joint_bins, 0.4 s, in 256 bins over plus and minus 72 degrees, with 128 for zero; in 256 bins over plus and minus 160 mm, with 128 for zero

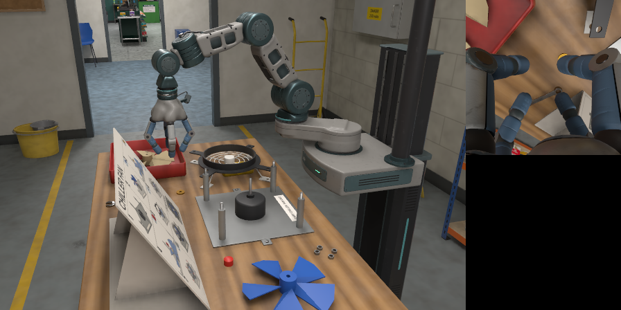R joints 34 -44 26 87 2 66 -82, 620 -29 137, 1 -1 -100, 0 100 -1, 53, tips 0 -36 157, 36 0 157, 0 36 157, -36 0 157. Torso joints 597. Base. Camera 723 1159 597, -23 -90 -38, -97 25 -1

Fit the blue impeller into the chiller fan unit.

115 118 120 137 128 127 151 84 128 128 128 128 128 128 128 128 128 128 128 128 128 128 128 128
